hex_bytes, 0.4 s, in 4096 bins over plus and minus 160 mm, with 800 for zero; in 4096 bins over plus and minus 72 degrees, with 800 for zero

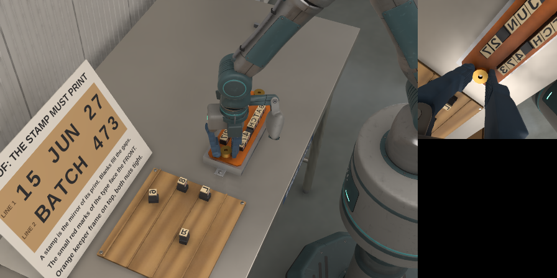R 58 1079 899, 0 100 0, 100 0 6, 27. Base. Camera 1129, 0 76 66, 100 0 0

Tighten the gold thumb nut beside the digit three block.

78C7C880280C806CD0D48800800800
